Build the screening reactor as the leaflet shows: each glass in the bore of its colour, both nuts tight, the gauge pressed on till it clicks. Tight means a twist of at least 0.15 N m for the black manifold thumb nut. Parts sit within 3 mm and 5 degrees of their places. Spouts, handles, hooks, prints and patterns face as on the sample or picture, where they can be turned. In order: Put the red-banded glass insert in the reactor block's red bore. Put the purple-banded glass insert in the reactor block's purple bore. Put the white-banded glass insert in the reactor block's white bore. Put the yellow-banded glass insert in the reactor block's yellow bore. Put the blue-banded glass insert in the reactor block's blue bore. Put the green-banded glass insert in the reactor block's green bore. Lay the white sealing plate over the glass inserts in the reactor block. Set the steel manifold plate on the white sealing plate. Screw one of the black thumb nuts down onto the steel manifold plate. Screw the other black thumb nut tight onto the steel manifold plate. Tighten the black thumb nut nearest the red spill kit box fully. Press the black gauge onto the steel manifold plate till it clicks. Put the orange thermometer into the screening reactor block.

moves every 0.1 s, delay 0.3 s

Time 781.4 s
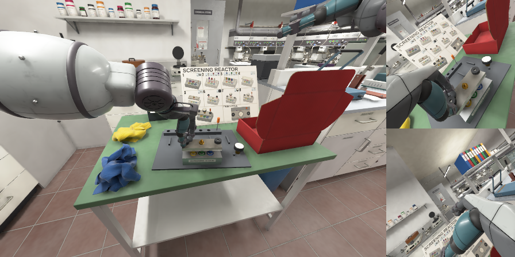C532 R565489361430526566562476575119t521486652i530630654m506630655e648578284 L492577349499600500463500407017t521464653i534426655m509426654e374506285

L499500501500518499500
L500500501500517500500
L499500501500517500500
L499500501500518500500e499510502
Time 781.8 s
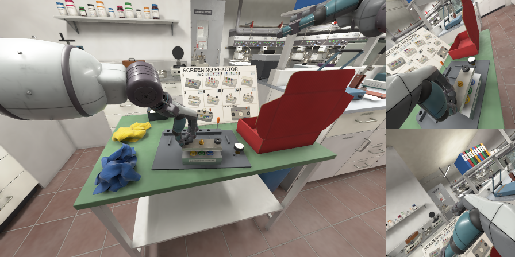C532 R565489361430526566562476575119t521486652i530630654m506630655e648578284 L491576349500600500433499426017t522464653i534426655m508427654e370511283

L499500501499518500500
L499500501499518500500
L499500501500517500500
L499500501500517500500
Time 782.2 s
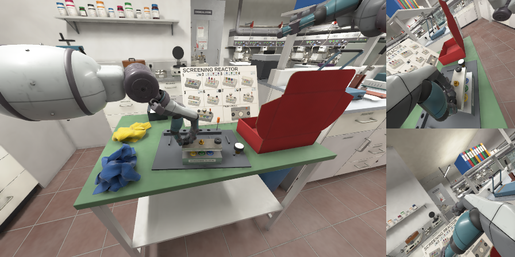C532 R565489361430526566562476575119t521486652i530630654m506630655e648578284 L492576349500600500416500446017t522464653i534426655m508427654e368515283

L499500501499518500500e504512507
L499500501499517500500
L500500501500513501500t501463485i496521491m500516492
L499500501500509501500
